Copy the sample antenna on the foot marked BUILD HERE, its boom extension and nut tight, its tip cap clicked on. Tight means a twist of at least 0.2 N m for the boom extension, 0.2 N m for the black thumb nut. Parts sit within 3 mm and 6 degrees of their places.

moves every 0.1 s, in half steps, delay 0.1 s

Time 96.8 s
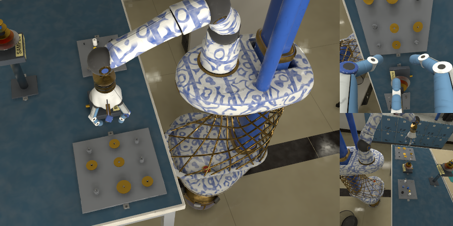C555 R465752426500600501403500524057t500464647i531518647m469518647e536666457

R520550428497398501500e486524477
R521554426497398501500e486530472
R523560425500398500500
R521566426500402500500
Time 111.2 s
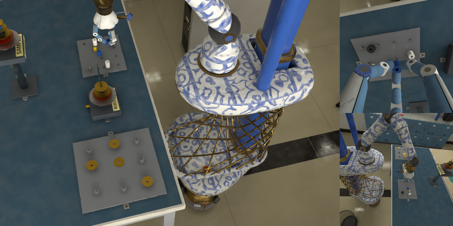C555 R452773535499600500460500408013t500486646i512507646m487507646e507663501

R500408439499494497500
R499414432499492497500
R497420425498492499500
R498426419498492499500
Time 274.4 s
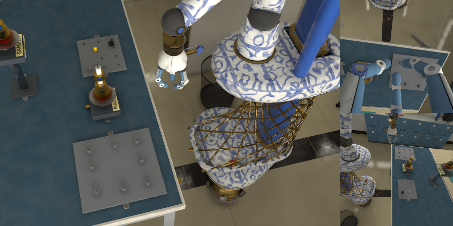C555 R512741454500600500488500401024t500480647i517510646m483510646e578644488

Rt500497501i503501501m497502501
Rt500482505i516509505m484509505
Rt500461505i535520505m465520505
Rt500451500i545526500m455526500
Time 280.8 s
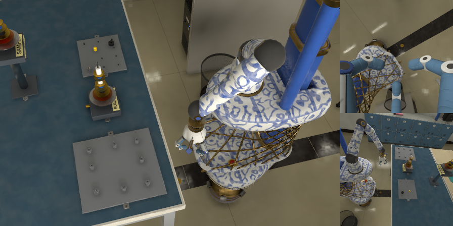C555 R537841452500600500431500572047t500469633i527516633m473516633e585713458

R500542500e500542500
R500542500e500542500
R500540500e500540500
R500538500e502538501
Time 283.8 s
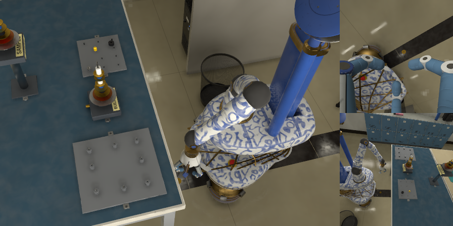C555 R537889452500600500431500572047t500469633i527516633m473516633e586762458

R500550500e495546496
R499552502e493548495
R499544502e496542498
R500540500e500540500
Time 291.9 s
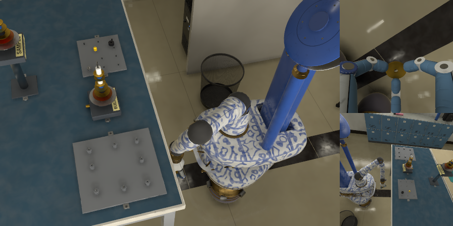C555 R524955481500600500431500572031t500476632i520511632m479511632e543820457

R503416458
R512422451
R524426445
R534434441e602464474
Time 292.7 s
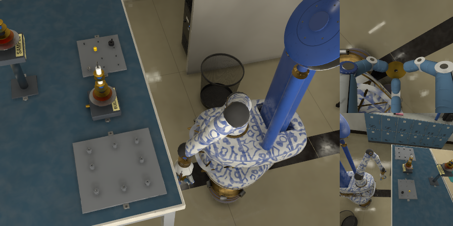C555 R533924459499600500431499572031t500476632i520511632m479511632e574793460

R521476470e538492503
R511488485e519496502
Re504498500
Ri496496498m506498498
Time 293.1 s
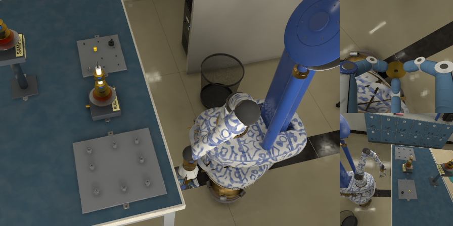C555 R537919453500600501431499572031t500476632i520511632m479511632e584790460

hold
hold
R500496500
R500490500e500492500
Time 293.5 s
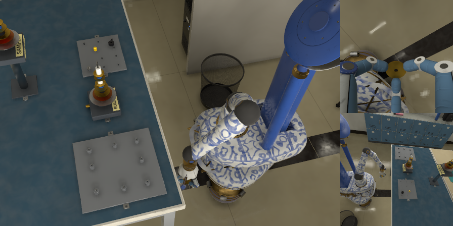C555 R537919453500600501431499572031t500475632i521510633m480511633e584790460

R500484500e498484499
R500478500e499478497
R500472500e500472500
R500464500e500466500
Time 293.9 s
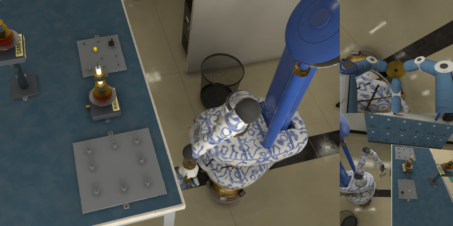C555 R537916453500600501431499572031t500475632i521510633m480511633e584787460

R500458500e500460500
R500454500e502456501
R500450500e503454503
R500450500e505454504
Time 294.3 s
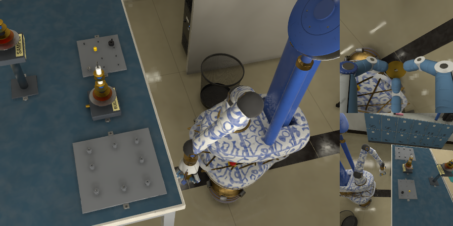C555 R537906453500600501431499572031t500475632i521510633m480511633e584778461

R500456500e502458501
R500458500e500458500
R500458500i494498497m504497497e500458500
R500458500e500458500
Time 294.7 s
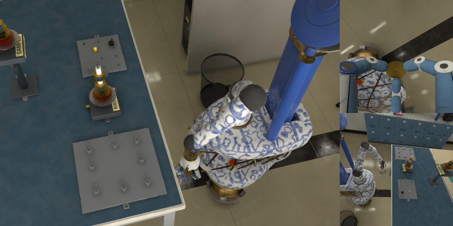C555 R537896453500600501431499572031t500475632i521510633m480511633e585769461

R500460500e500460500
R500460500e498462499
R500458500e500460500
R500460500e500460500
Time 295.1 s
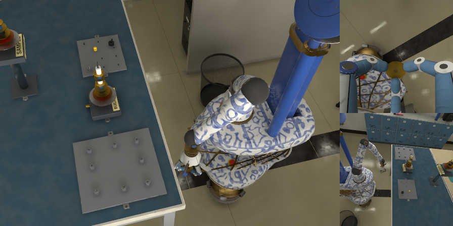C555 R537887453500600501431499572031t500475632i520511633m479511632e585760461

R500462500e498462499
R500462500e498462499
R500460500i496496497m506498497e500462500
R500460500e500462500
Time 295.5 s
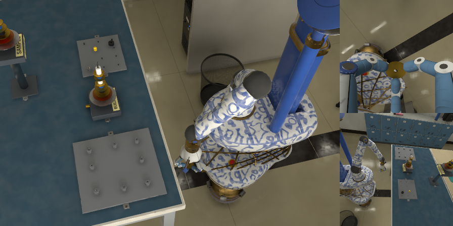C555 R537878453500600501431499572031t500475632i520511633m479511632e585751461

R500460500e500460500
R500462500e498460499
R500458500e500458500
R499458502e500458500
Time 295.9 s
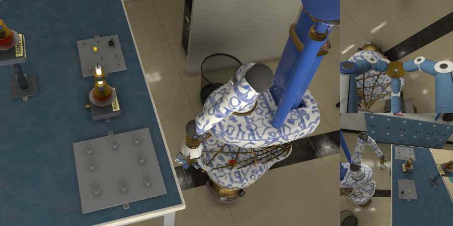C555 R537869453500600501431499572031t500475633i520510633m479511632e585742461

R500458500e500460500
R500460500e501460498
R500458500e500458500
R500458500e500458500
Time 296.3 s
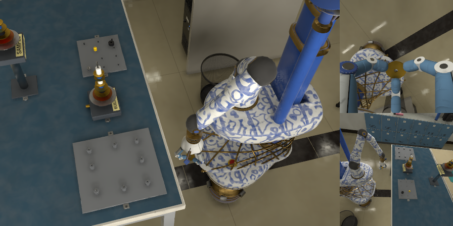C555 R537860453500600501431499572031t500475633i520510633m479511632e585733461

R500458500e502458501
R500460500e500460500
R502462501e498460499
R500460500e500460500
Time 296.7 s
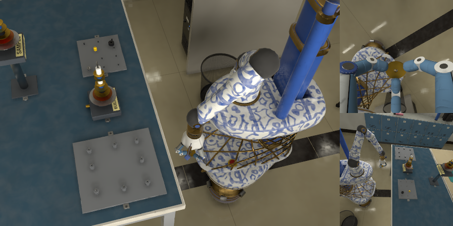C555 R537851453500600501431499572031t500475633i520510633m479511632e585724461

R499458502e502460501
R500458500e502460501
R500458500e500460500
R500460500e498460499
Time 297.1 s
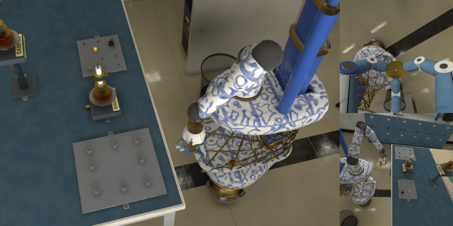C555 R537842453500600501431499572031t500475633i520510633m479511632e585716461

R500460500e498460499
R500460500e500460500
R500460500e500460500
R500460500e500460500
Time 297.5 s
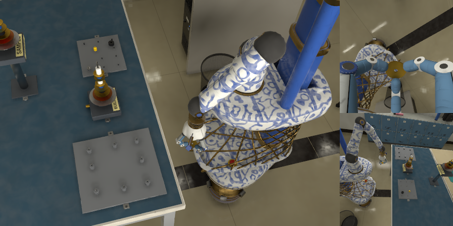C555 R537834453500600501431499572031t500475633i520510633m479511632e585707461

R500458500e500460500
R500458500e500460500
R500462500e499462497
R500468500e496464494
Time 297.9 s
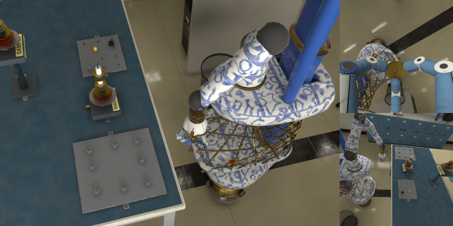C555 R537826453500600501431499572031t500475633i520510633m479511632e585698461

R500474500e494470493
R499480502e494478498
R500488500e497486501
R500492500e502494501
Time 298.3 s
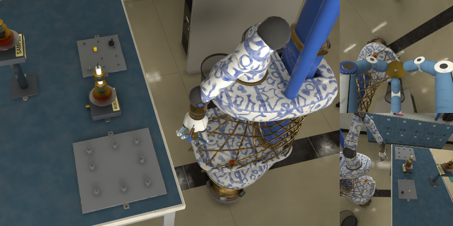C555 R537820453500600501431499572031t500475633i520510633m479511632e584691460

R500496500
hold
hold
hold
R500492500e499492502
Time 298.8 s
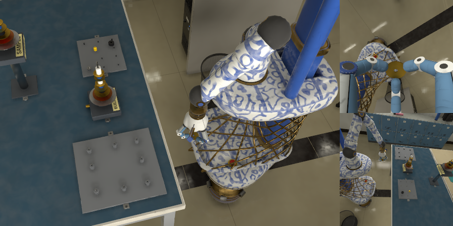C555 R537820453500600501431499572031t500475633i520510633m479511632e584691460

R500478500e499478502
R500462500e500464500
R500452500e504454502
R500444500e506450507
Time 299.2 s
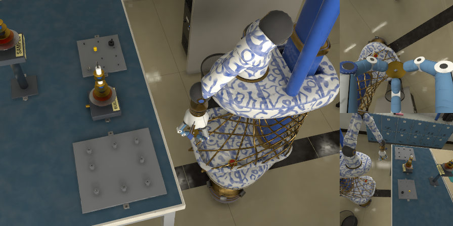C555 R537813453500600501431499572031t500475633i520510633m479511632e584686460

R500450500e503454503
R499456502e500458500
R500458500e500460500
R500460500e500460500
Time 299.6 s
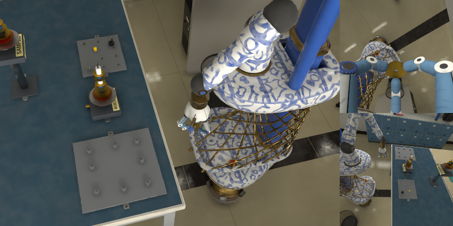C555 R536803453500600501431499572031t500475633i520510633m479511632e585676461

R500466500e497464497
R500478500e492472492
Re496488494
hold
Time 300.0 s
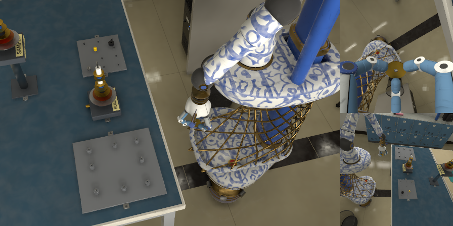C555 R537797453500600501431499572031t500475633i520510633m479511632e584668460

hold
hold
hold
R499488502500494500500
R497478501500488500500
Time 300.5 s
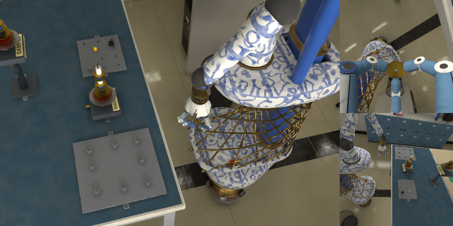C555 R537797453500600501431499572031t500475633i520510633m479511632e584668460

R496464500500480500500
R494452499500472500500
R494446499500466500500
R494444498500464500500m504497497
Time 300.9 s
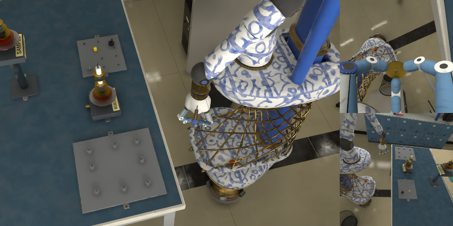C555 R536790453500600500421499561031t500475633i520510633m479511632e586664465

R494442499500464500500
R494442499501464498500
R494442499501464498500
R494442499500464500500e509478541
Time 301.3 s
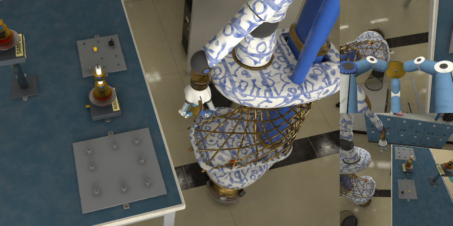C555 R535779453500600500409500540031t500475633i520510632m479511632e588657475

R494444499500466500500
R491444501502464501500
R485446504502464501500
R482448506500466500500
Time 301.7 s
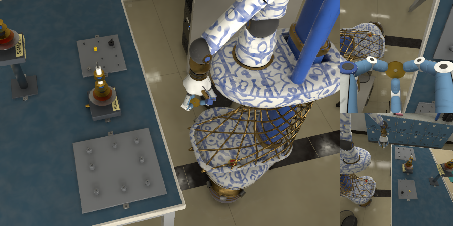C555 R533765453500600500401500511031t500475633i520510632m479510632e589652485

R482452507500466500500
R479456508500464500500
R476460509500464500500
R476464511500464500500
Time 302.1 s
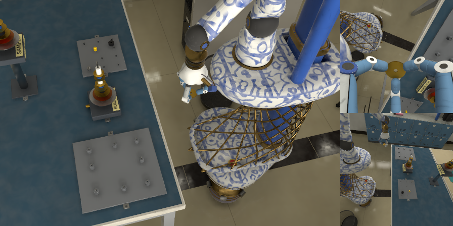C555 R528754454500600499401500484031t500475633i520510632m479510632e587649493

R473466512502464501500
R473468512502464501500
R470470513500466500500
R467470516500466500500
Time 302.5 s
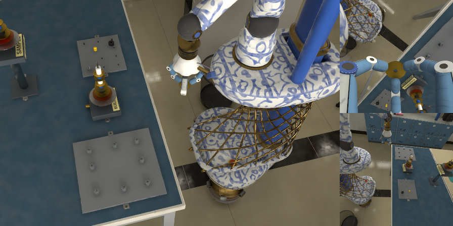C555 R523747457500600499408500460031t500475633i520510632m479510632e585649496

R464470517500464500500
R464472517502464501500
R464472517502464501500
R464472517500464500500
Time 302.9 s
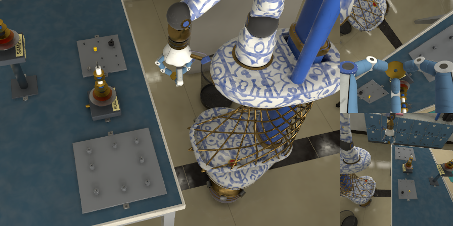C555 R515740460500600499424500435031t500475633i520510632m479510632e583649496

R464472517500464500500
R464472519499464502500
R464472517499464502500e488506488
R464472517502466501500t500504498i497496498m505498499
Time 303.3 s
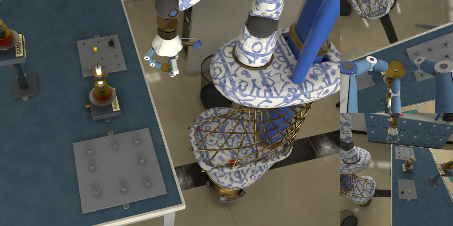C555 R507734464501600499445500416031t500475633i520510632m479510632e579650495

R467476516502468501500
R470476515500470500500
R477482512500476500500
R486488507502484501500
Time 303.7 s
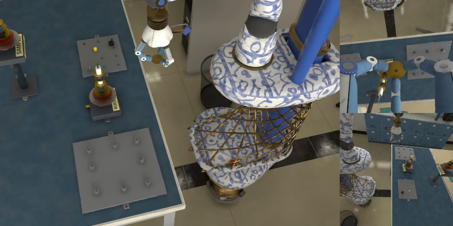C555 R500728468501600499467500406031t500476632i521509632m479511633e576651492

R492494503i495499497m505497496
hold
hold
hold
